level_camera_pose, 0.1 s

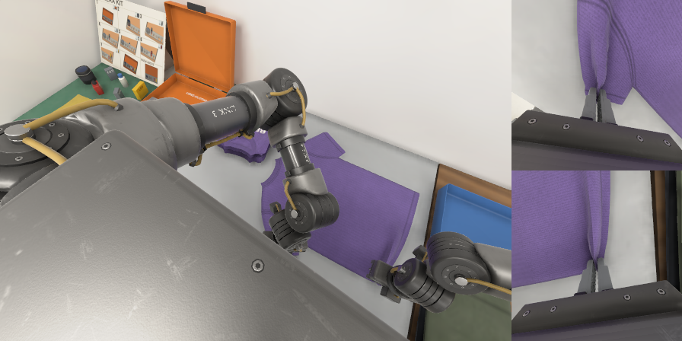R 344 695 66, 8 99 14, 87 0 -49, 6. L 74 693 143, 0 100 -1, 100 0 3, 5. Base. Camera 712, 0 86 52, 100 0 0
R586674267508599514587500451006 L519673286500600499600500503005 B500500500

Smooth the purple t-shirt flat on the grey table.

R586671267507599511587500451002 L519668287502600497600498497007
